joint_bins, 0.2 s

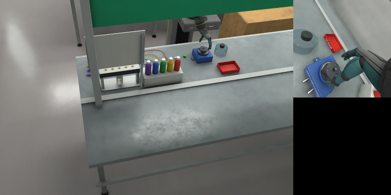R joints 52 13 36 126 49 22 -84, 456 -46 117, 0 0 -100, 92 39 0, 80, tips 13 -7 104, 20 86 105, 5 85 105. Torso joints 487. Base. Camera 1865 -761 1249, -66 16 -74, 19 98 3

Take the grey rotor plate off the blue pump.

129 134 129 128 131 123 122 228 128 133 128 128 125 128 128 124 128 128 128 128 128
